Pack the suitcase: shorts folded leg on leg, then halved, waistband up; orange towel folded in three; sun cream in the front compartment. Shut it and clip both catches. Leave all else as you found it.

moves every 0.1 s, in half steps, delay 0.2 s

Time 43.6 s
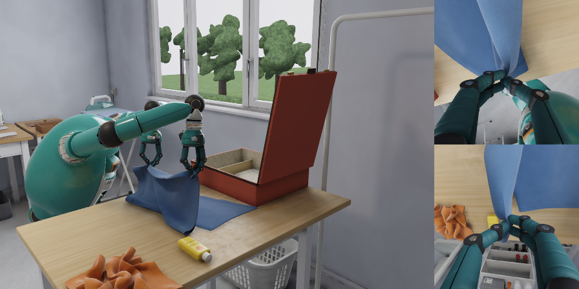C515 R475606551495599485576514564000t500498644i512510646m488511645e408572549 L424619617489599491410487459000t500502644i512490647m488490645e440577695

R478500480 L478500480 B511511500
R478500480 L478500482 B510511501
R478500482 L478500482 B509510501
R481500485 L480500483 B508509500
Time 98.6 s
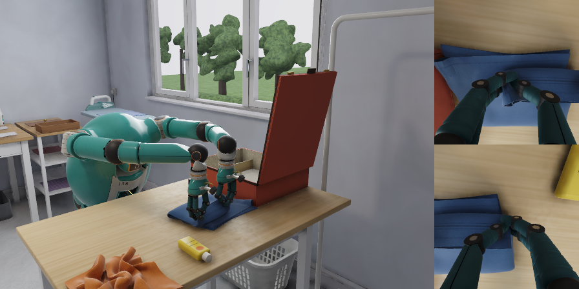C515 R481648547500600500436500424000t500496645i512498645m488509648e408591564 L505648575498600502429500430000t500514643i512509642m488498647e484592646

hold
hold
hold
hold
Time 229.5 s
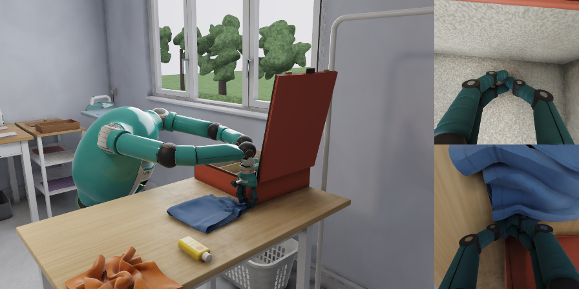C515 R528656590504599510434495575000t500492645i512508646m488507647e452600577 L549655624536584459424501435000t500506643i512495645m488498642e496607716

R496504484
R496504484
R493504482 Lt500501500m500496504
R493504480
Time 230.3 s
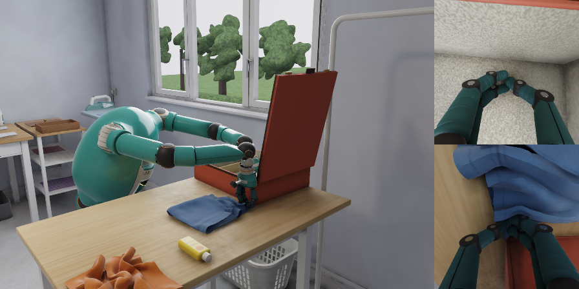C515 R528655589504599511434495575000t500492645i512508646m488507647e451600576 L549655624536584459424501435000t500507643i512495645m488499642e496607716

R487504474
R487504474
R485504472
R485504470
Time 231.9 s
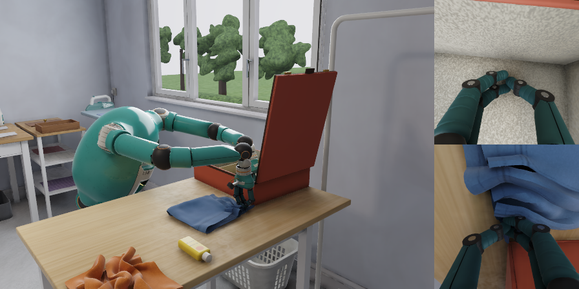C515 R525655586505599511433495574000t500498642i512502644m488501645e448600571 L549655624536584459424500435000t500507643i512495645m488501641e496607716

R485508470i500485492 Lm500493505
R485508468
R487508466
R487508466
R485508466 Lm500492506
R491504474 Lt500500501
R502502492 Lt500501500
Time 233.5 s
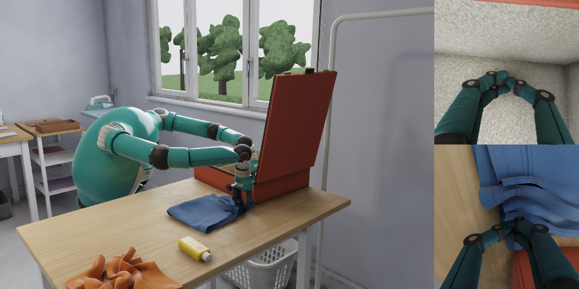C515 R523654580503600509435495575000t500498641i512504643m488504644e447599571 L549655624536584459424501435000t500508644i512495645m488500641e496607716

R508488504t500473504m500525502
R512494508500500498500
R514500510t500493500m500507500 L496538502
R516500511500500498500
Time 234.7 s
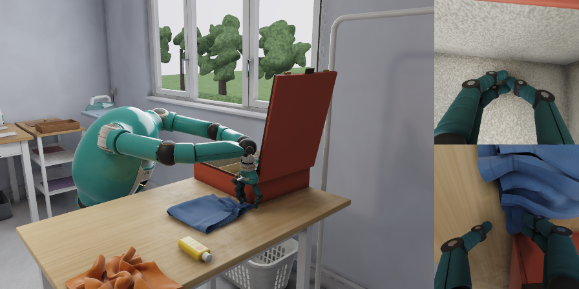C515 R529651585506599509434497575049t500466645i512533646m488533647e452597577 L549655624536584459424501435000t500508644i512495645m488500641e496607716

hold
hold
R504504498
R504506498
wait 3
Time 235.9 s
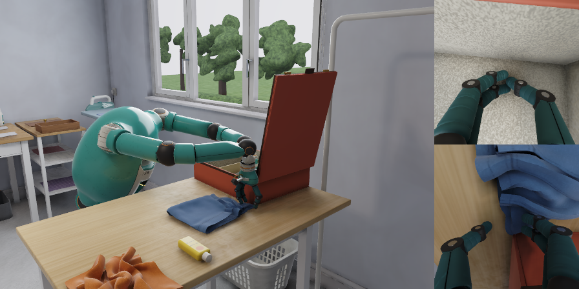C515 R529652586506599509434497575049t500466645i512533646m488533647e451598576 L549655624536584459424501435000t500508643i512495645m488500641e496607716

R502516502
R504514500
R504512498
hold
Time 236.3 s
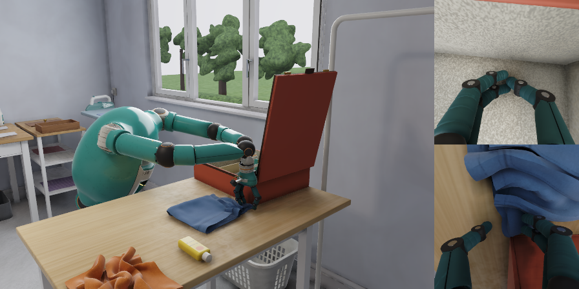C515 R529655587506599508434498575049t500466645i512533646m488533647e451599576 L549655624536584459424501435000t500508643i512495645m488500641e496607716

hold
R502504500
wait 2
R504504498
R504506498
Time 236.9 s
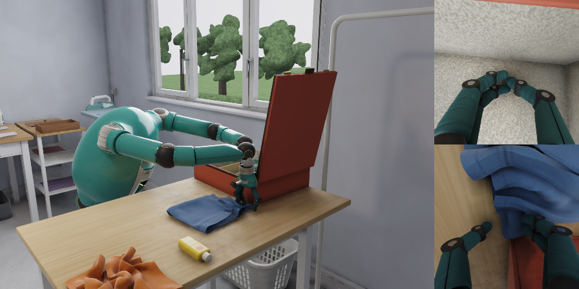C515 R529655587506599508434498575049t500466645i512533646m488533647e451599576 L549655624536584459424501435000t500508643i512495645m488500641e496607716

R502508500
R502510500
R502510498
hold
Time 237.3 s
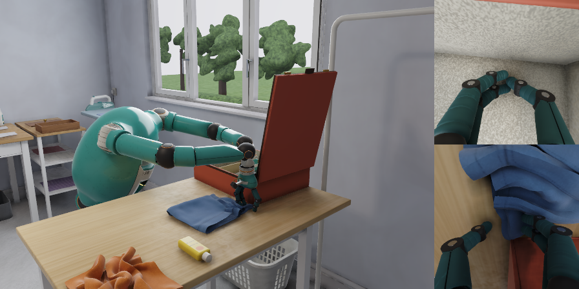C515 R529656587506599508434498575049t500466645i512533646m488533647e451600576 L549655624536584459424501435000t500508643i512495645m488500641e496607716

L494540502
R502510498500502500500i500501501
hold
R502510498500500500500
hold
Rt500499501
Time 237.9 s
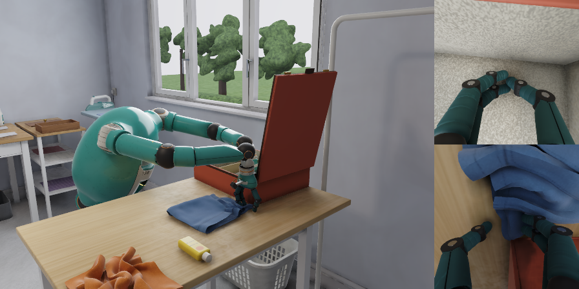C515 R529656587506599508435498576049t500466646i512533647m488533647e451600576 L549655624536584459424501435000t500508643i512495645m488500641e496607716

Ri500501502
hold
Rt500504500i500497501m500496500
Rt500506500i500495500m500495500
R504510500i500494500m500495500
R504508498t500506500m500495500
Rt500506500i500495500m500495500
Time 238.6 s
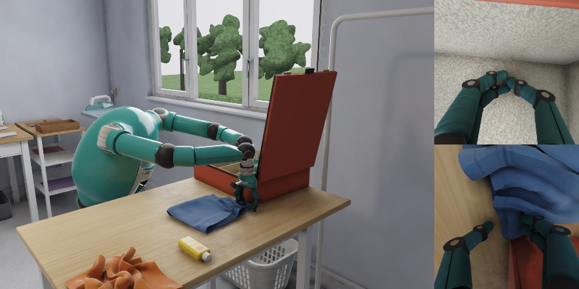C515 R529656588506599509435497576042t500470646i512531647m488529647e451600576 L549655624536584459424501435000t500508643i512495645m488500641e496607716

Rt500506500i500495500m500495500
Rt500506500i500495500m500495500
Rt500506500i500495500m500495500
Rt500506500i500495500m500495500
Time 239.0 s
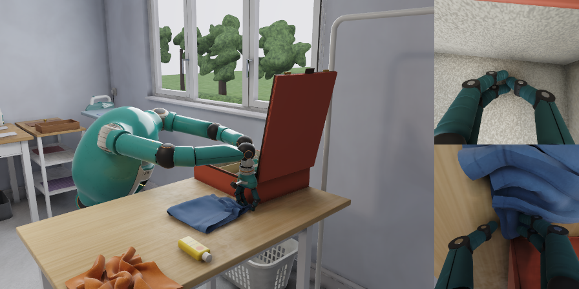C515 R529656588506599509435497576031t500477646i512528647m488523647e451600576 L549655624536584459424501435000t500508643i512495645m488500641e496607716

Rt500506500i500495500m500495500
Rt500506500i500495500m500495500
Rt500506500i500495500m500495500
Rt500506500i500495500m500494500
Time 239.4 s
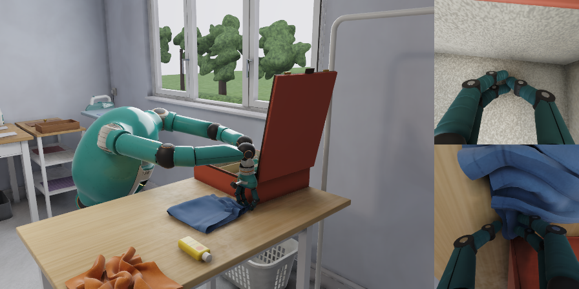C515 R529656588506599509435497576018t500485646i512525647m488518647e451600576 L549655624536584459424501435000t500508643i512495645m488500641e496607716

Rt500506500i500495500m500494500
Rt500507499i500494499m500493499
Rt500507499i500494500m500492499
Rt500503499m500497499
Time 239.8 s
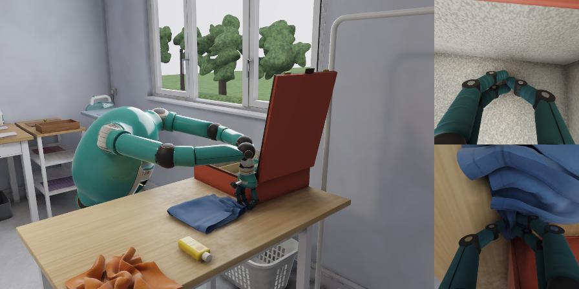C515 R529656588506599509435497576011t500490647i512522647m488515648e451600576 L549655624536584459424501435000t500508643i512495645m488500641e496607716

R502508498i500494500
Rt500504498i500498499m500495498
Rt500514493i500490496m500488495
Rt500524487i500482493m500480491
Rt500528483i500477491m500475489
Rt500523485i500480492m500477489
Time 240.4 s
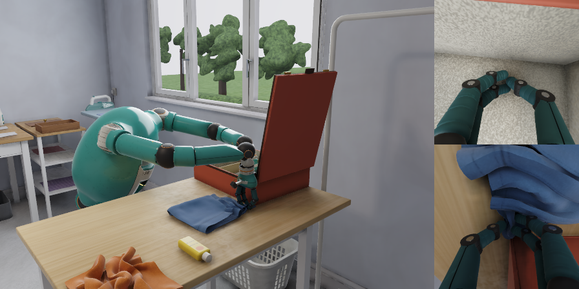C515 R529656588506599509435498576001t500497644i512518646m488512647e451600576 L549655624536584459424501435000t500508643i512495645m488500641e496607716

hold
R502508496
hold
Rt500521487
R502510496t500519488
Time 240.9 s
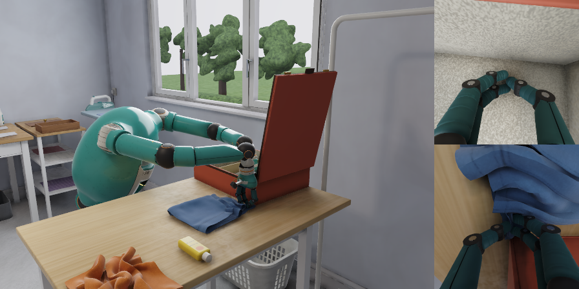C515 R529656588506599509435498576000t500501641i512516646m488513647e451600576 L549655624536584459424501435000t500508643i512495645m488500641e496607716

hold
R502508496
hold
hold
hold
hold
hold
R502510496
hold
hold
R502508496
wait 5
R502510496 Lt500499500
hold
hold
R504508494500498500500
R506508492502494498500
R508508492502490496500
R510506490502484494500m500476488
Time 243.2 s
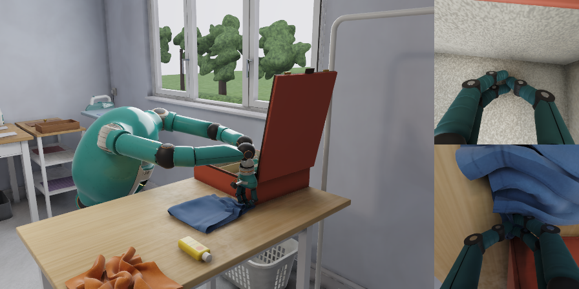C515 R529656588507599510433497574000t500502641i512516646m488513647e451600576 L549655624536584459424501435000t500508644i512495645m488500641e496607716

R512506488504482492500 L496540502
R514506488504482492500
R514504490504480492500
R512504492504480492500
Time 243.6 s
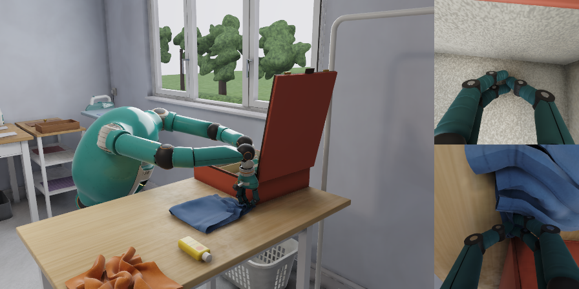C515 R531656586511599514424499565000t500502641i512516646m488513647e451600575 L549655624536584459424501435000t500508644i512495645m488500641e496607716

R512506492504480490500
R512506492504480490500
R512506492504480490500
R512506494504480490500
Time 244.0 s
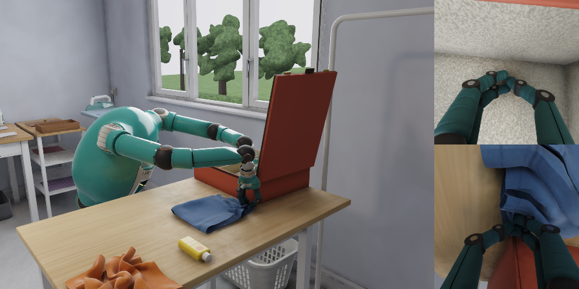C515 R532655586514597518415503552000t500502641i512516646m488513647e450601575 L549655624536584459424501435000t500508644i512495645m488500641e496607716

R510506494504480490500
R510506494504480490500
R512506494504480490500
R512506494504480488500
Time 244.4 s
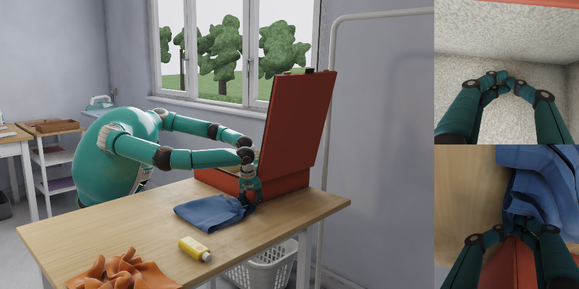C515 R534655586518595524407508537000t500502641i512516645m488513647e449602574 L549655624536584459424501435000t500508644i512495645m488500641e496607716

R512506494504480488500
R512508494504480488500
R512508496504480486500
R512508496504482486500t500517489
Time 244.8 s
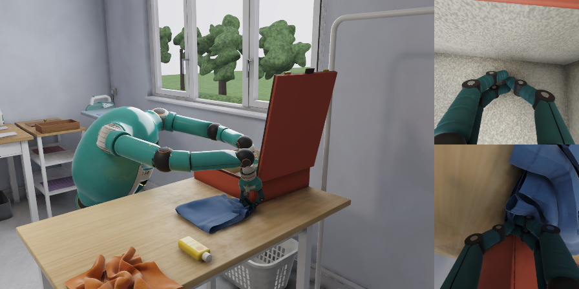C515 R535655585521593529404514524000t500503641i512516645m488513647e449603574 L549655624536584459424501435000t500508644i512495645m488500641e496607716

R512508496504482488500
R512508496504480488500
R512508496504480486500
R514508496504482486500
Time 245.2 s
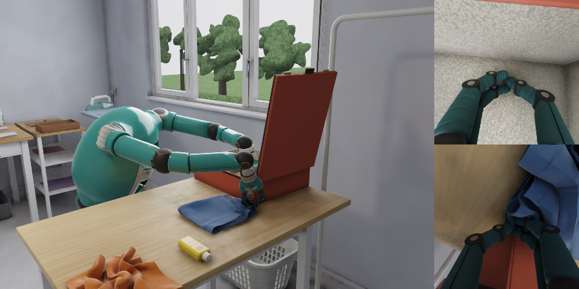C515 R537654586525590536403524509000t500503641i512516645m488513647e449604573 L549655624536584459424501435000t500508644i512495645m488500641e496607716

R512508496504482486500
R512508496504482486500
R512508496503482484500
R512508496503482484500
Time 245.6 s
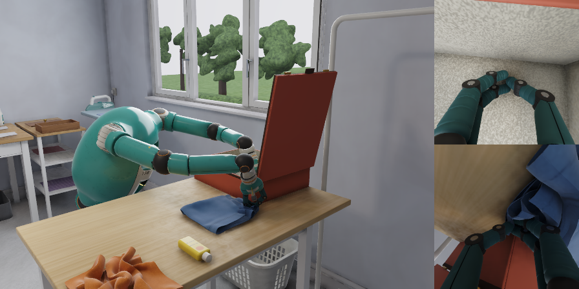C515 R538654586529586542406533496000t500503641i512516645m488513647e449605574 L549655624536584459424501435000t500508644i512495645m488500641e496607716

R512508496501482484500
R512508498501484484500m500475488
R512508498503484484500
R512508498503482484500
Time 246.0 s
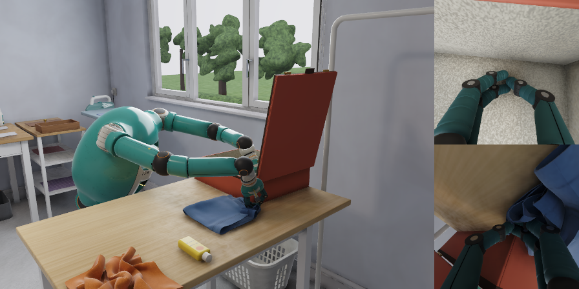C515 R539654586532582547411543485000t500503641i512516645m488514648e448607573 L549655624536584459424501435000t500508644i512495645m488500641e496607716

R514508500501482484500
R514508500501484484500
R512508500501484482500
R512508500501484482500
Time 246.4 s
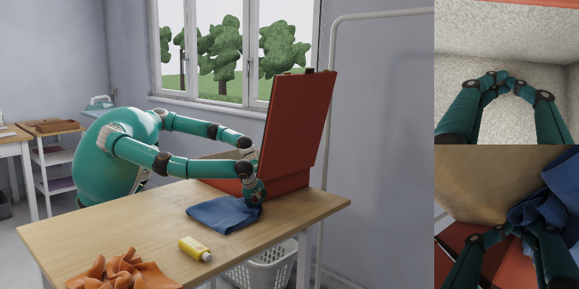C515 R541654587534579551418551475000t500503641i512515645m488514648e449608575 L549655624536584459424501435000t500508644i512495645m488500641e496607716

R512508500501484482500
R512508500501486484500
R512510500502488486500
R512510500502492488500
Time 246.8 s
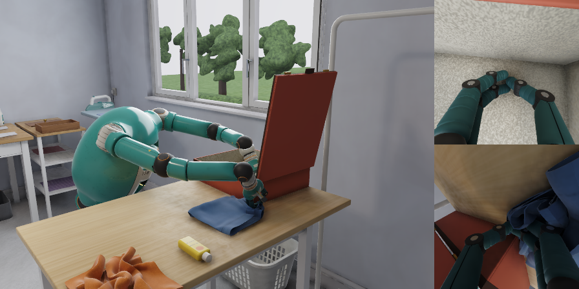C515 R541653587536575555428560466000t500503641i512515645m488514648e449609575 L549655624536584459424501435000t500508644i512495645m488500641e496607715

R510510500502494492500
R510510498
R510510498502500496500
hold
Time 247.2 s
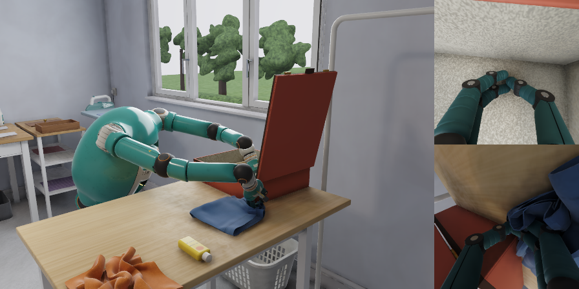C515 R542653588537574557432563462000t500503641i512515645m488514648e450609576 L549655624536584459424501435000t500508644i512495645m488500641e496607715

hold
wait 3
R510510496
R510508496
R510508494
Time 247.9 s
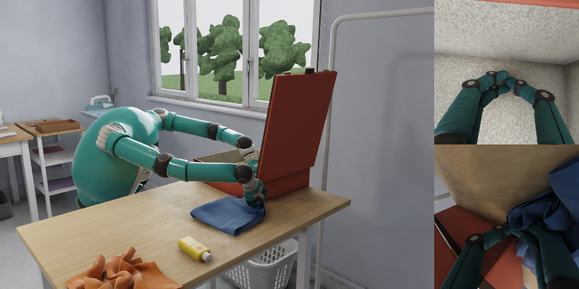C515 R542653588537574557432563462000t500503641i512515645m488514648e449609576 L549655624536584459424501435000t500508644i512495645m488500641e496607715

hold
R512506494
R512506492
hold
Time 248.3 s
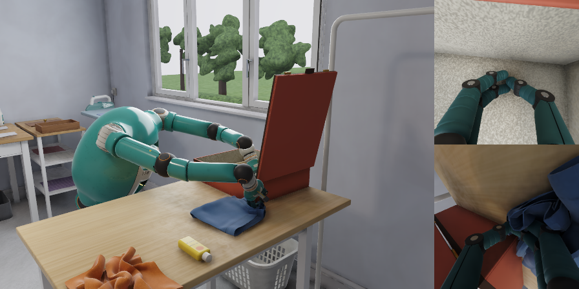C515 R542653588537573557432563462000t500503641i512515645m488514648e450609577 L549655624536584459424501435000t500508644i512495645m488500641e496607716

R510506492
Ri500483492
R510504492
R510504492 L496542502
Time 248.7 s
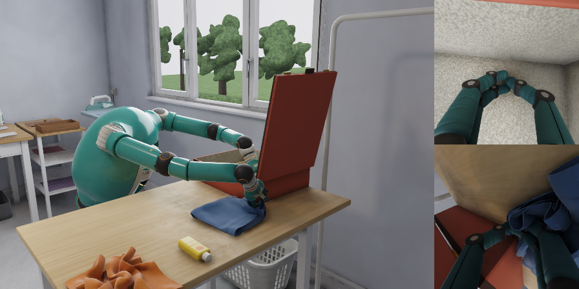C515 R542653587537573557432563462000t500503641i512515645m488515648e451608577 L549655624536584459424501435000t500508644i512495645m488500641e496607716

Rm500473487
hold
hold
Lm500493506
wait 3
R510504492
R510504490
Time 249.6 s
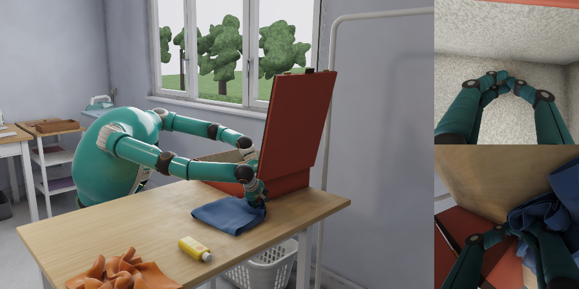C515 R543653587537573557432563462000t500503641i512515645m488515648e451608578 L549655624536584459424501435000t500508644i512495645m488500641e496607715

R512504490
hold
R510504490
R510504490
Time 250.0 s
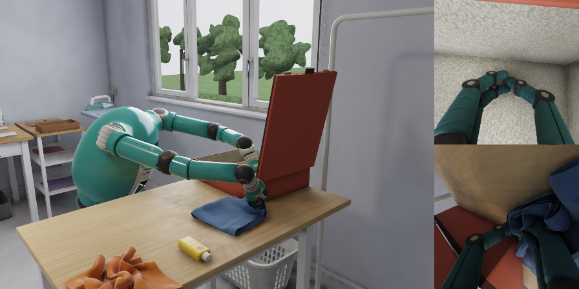C515 R543653587537573557432563462000t500503641i512515645m488515648e452607579 L549655624536584459424501435000t500508644i512495645m488500641e496607715

R512504490
hold
R512504490
R512504488
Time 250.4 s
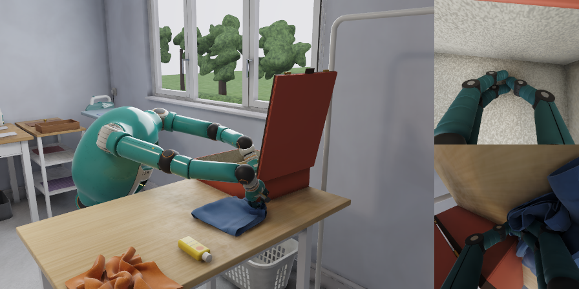C515 R543653587537573557432563462000t500503641i512515645m488515649e453606580 L549655624536583459424501435000t500508644i512495645m488500641e496607715

Rt500517489
R510502488
R510502488
hold
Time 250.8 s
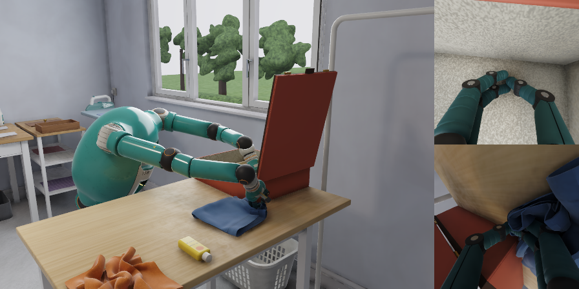C515 R543653586537573558432563462000t500503641i512514645m488516649e454605582 L549655624536583459424501435000t500508644i512495645m488500641e496607715

Ri500483493
Re513490518
Rm500471486
R510504492i500482492
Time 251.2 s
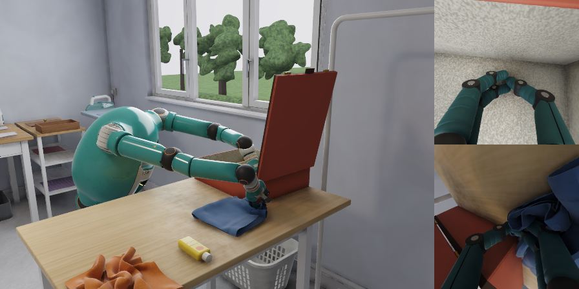C515 R544653586537573557432563462000t500503641i512514646m488516649e456604584 L549655624536584459424501435000t500508644i512495645m488500641e496607715

hold
hold
Rt500518488
R510502490500502496500
R510502490498502494500
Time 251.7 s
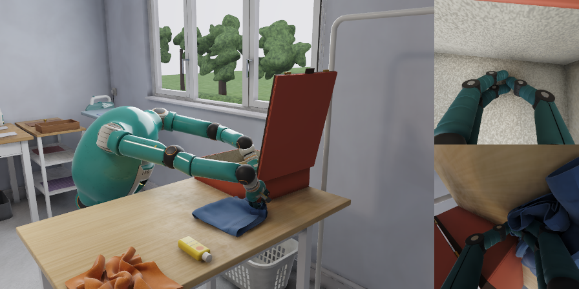C515 R544653586537573557432563462000t500503641i512514646m488516649e456604585 L549655624536583459424501435000t500508644i512495645m488500641e496607715

R512502488498502494500
R512502488498502494500
R512502488498502494500
R512502486498502494500
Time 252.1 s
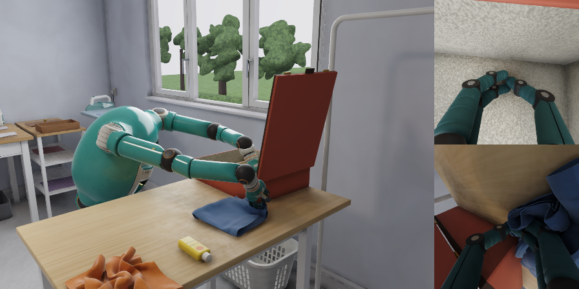C515 R544653586538574556434564461000t500503641i512514646m488516649e454606582 L549655624536583459424501435000t500508644i512495645m488500641e496607715

R512502486498502494500
R512502486496502492500
hold
R511502484498504494500
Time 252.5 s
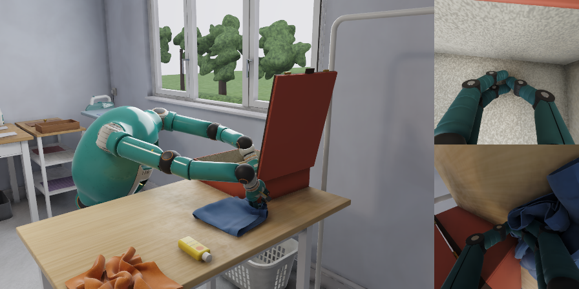C515 R544653586539574555435564459000t500503641i512514646m488516649e452609580 L549655624536583459424501435000t500508644i512495645m488500641e496607715

R513502484498504494500
R513502484498502494500
R513502484498502494500
hold
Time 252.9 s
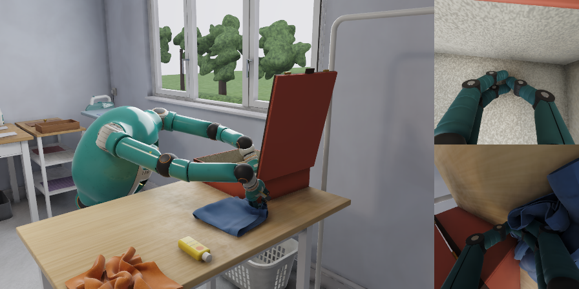C515 R544653586540574554436564458000t500503641i512514646m488517649e451610578 L549655624536583459424501435000t500508644i512495645m488500641e496607715

hold
hold
hold
hold
hold
hold
hold
hold
hold
hold
hold
hold
hold
hold
hold
hold
hold
hold
hold
hold
hold
hold
hold
hold
hold
hold
hold
hold
Rm500470486
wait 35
R513502484498504494500
hold
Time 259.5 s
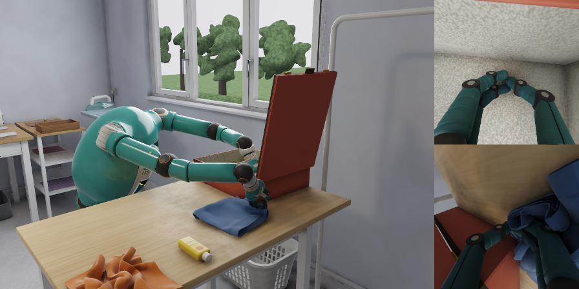C515 R544653586540574553436565458000t500503642i512514646m488517649e451610578 L549655624536583459424501435000t500508644i512495645m488500641e496607715

R513502482498502494500
R515502482
R515502482498504494500
hold
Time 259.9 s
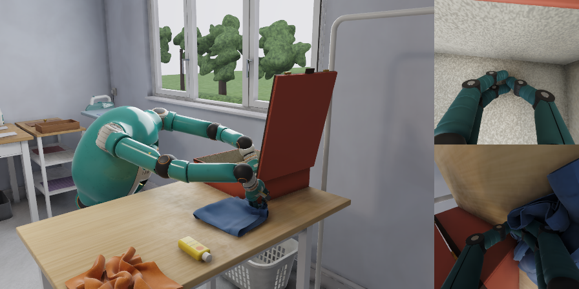C515 R544653586541574553437565457000t500503642i512514646m488517649e450610578 L549655624536583458424501435000t500508644i512495645m488500641e496607715

hold
R515502482498502496500
hold
hold
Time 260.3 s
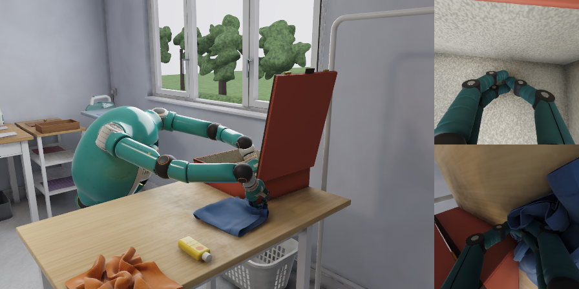C515 R544653586541575552437565457000t500503642i512514646m488517649e450611578 L549655624536583458424501435000t500508644i512495645m488500641e496607715

R513502482t500519487
hold
hold
R515502480498504494500
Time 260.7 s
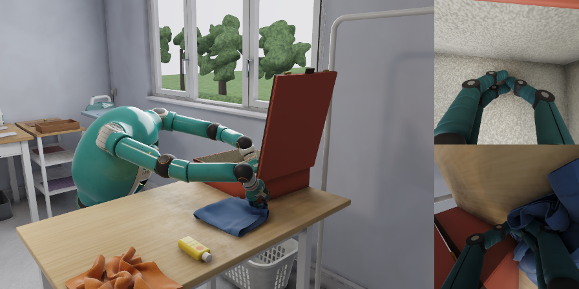C515 R544653586541575552437565457000t500503642i512514646m488517649e450610578 L549655624536583458424501435000t500508644i512495645m488500641e496607715

hold
R515502480498504494500
R515502478496504494500
hold
R517502477498504494500
